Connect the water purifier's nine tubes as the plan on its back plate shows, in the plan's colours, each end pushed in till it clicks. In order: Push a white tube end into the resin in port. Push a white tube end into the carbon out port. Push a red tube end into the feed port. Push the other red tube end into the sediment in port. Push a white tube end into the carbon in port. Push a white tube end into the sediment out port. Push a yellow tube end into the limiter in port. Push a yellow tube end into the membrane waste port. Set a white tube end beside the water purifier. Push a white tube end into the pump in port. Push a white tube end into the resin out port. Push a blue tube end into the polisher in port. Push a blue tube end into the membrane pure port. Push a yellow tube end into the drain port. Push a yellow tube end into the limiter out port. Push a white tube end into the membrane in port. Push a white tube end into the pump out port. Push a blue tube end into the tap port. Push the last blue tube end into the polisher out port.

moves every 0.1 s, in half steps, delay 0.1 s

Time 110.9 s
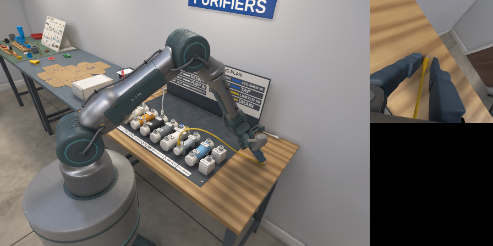C535 R595673432561578490500487401022e502548413

R502524501
R500518500
R498512499
R497506501
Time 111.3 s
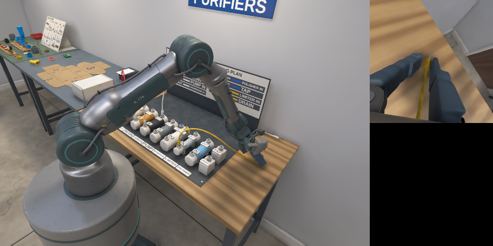C535 R596678432562578490501487401022e504551414

hold
R497506501500498500478
hold
hold
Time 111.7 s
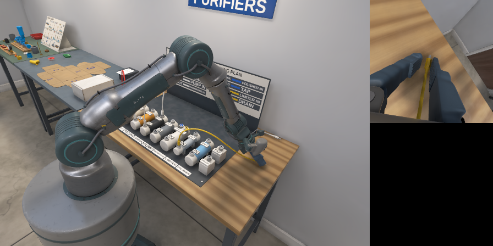C535 R596678432562578491501487401022e504551414

hold
hold
hold
hold
